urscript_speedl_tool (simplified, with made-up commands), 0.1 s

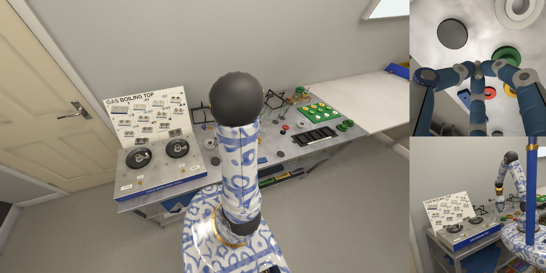R 85 610 452, 1 100 0, 65 -1 76, 5, tips 0 -11 146, 10 6 146, -8 5 146. Base. Camera 1595, 0 77 64, 100 0 0

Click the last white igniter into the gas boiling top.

speedl(in_tool([0.187, -0.145, -0.028, -0.02, -0.02, -0.09]), a=5)
rq_move(255)
set_thumb([0.000, 0.000, 0.000])
set_index([0.000, 0.000, 0.000])
set_middle([0.000, 0.000, 0.000])
set_base([0.000, 0.000, 0.00])
